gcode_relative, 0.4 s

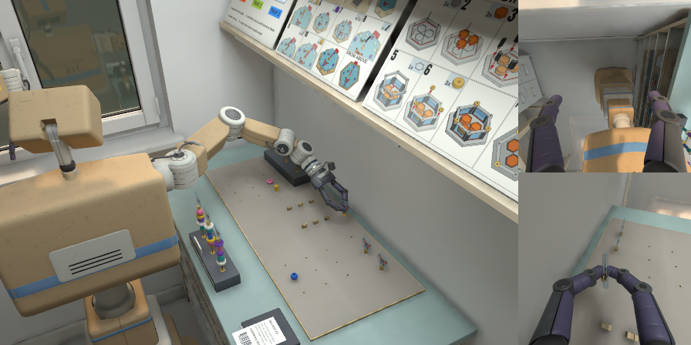R -92 -771 99, -83 -21 -52, -26 96 2, 0, tips 0 -8 144, 0 8 146. L 398 98 320, 0 0 -100, 0 -100 0, 126, tips 0 75 146, 0 -74 147. Base. Camera -1011 -87 1001, 77 -32 -56, -42 -91 -5

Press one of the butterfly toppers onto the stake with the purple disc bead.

T1 G91 G1 X48.9 Y-2.1 Z23.1 A0.8 B2.8 C16.3 S0.0
